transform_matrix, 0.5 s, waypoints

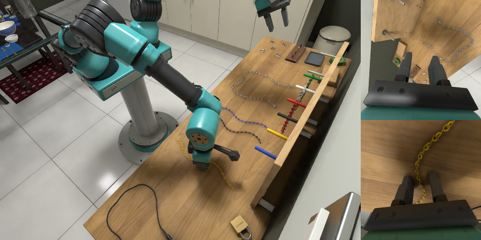R 756 -163 813, 1 0 -100, 54 -84 1, 36. L 697 281 1097, 50 5 -86, -78 -40 -48, 36. Camera 988 -419 1472, -50 39 -78, 69 72 -9
right matrix: 0.843 0.537 0.010 0.756 0.537 -0.844 -0.001 -0.163 0.008 0.007 -1.000 0.813; gripper: 0.036
left matrix: 0.373 -0.781 0.501 0.697 -0.914 -0.403 0.052 0.281 0.161 -0.477 -0.864 1.097; gripper: 0.036

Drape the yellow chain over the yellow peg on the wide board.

right matrix: 0.844 0.537 0.011 0.756 0.537 -0.844 -0.001 -0.163 0.008 0.007 -1.000 0.811; gripper: 0.001
left matrix: 0.373 -0.782 0.499 0.697 -0.914 -0.403 0.051 0.282 0.161 -0.475 -0.865 1.097
